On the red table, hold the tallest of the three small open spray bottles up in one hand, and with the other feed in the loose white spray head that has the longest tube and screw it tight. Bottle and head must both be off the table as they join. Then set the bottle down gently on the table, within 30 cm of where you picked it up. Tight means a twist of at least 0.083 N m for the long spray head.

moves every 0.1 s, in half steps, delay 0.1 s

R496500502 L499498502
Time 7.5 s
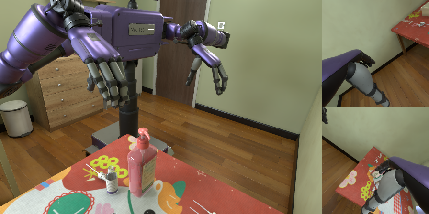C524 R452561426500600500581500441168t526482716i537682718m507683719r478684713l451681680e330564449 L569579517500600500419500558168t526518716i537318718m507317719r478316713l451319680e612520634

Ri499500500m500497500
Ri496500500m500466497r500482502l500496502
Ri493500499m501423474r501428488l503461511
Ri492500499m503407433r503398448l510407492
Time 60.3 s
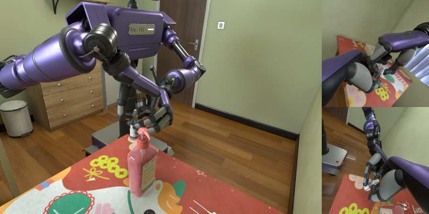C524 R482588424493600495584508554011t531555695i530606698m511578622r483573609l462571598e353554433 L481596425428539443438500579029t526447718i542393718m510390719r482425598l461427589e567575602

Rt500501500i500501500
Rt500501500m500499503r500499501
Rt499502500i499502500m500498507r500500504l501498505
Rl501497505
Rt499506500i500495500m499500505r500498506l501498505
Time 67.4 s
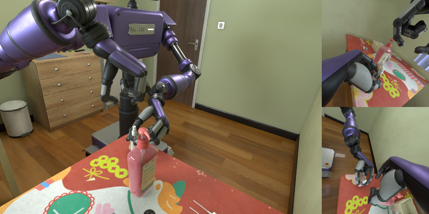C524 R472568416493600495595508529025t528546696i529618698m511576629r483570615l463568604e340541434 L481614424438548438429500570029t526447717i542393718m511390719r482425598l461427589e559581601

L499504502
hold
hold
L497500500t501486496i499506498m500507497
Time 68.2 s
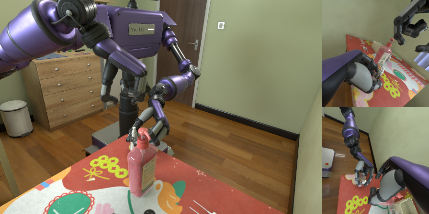C524 R472568416493600495595508529025t528546696i529618698m511576629r483570615l463568604e340541434 L481615424439548437429501570032t527449718i542392718m511389719r482425598l461427590e558582601

Lt500508500i500491501m500492500r500501503l501501503
Li500491501m500492500r500500506l502505505
Lt500505500r500501508l501502505
Li499497500r500502505l502504506
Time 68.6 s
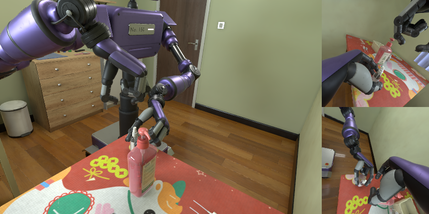C524 R472568416493600495595508529025t528546696i529618698m511576629r483570615l463568604e340541434 L481616424439548437429501570048t527456718i542383719m511381719r482426602l461429593e558583601

Lr501505508l501501509
L502494507t500507500i500492500m500493500
L512488514t500511500i500488501m500489500r501502505l500499505
L524480525m500490500r500500503l501500502e535486513
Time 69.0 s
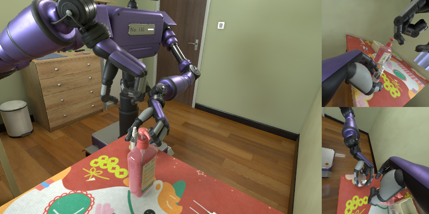C524 R472568416493600495595508529025t528546696i529618698m511576629r483570615l463568604e340541434 L481615424439548437429501570055t527459718i541378719m511377719r483430612l462432602e559583601

L537472537i500495500r499499503l501500501e552480523
L541466545e560478529
L543466546t500501500e562476530
L534472538e554476527
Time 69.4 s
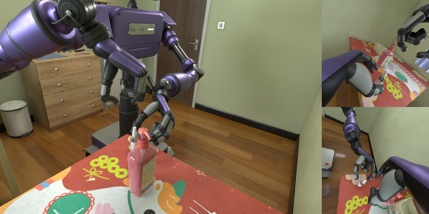C524 R472568416493600495595508529025t528546696i529618698m511576629r483570615l463568604e340541434 L489609432440548436428502569074t526468718i542368719m511367719r482430615l463432604e568581607

L524478528e541476518
L513488517e527480510
L504496508
hold
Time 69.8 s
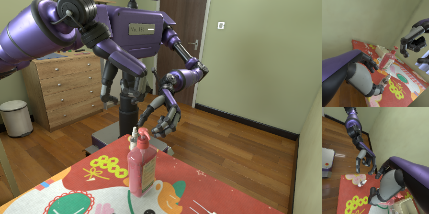C524 R472568416493600495595508529025t528546696i529618698m511576629r483570615l463568604e340541434 L495605438439548436428502570075t526469718i542368719m511367719r482430615l463432604e576578613

hold
L499498502500500500500
hold
hold
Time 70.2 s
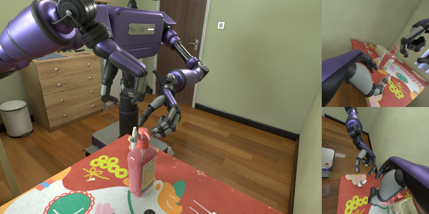C524 R472568416493600495595508529025t528546696i529618698m511576629r483570615l463568604e340541434 L495605438439548437429501570075t526469718i542368719m511367719r482430615l463432604e576578613

hold
hold
hold
hold
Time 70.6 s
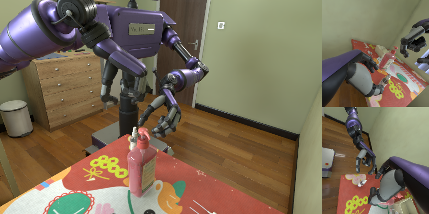C524 R472568416493600495595508529025t528546696i529618698m511576629r483570615l463568604e340541434 L495605438439548437429501570075t526469718i542368719m511367719r482430615l463432604e576578613

hold
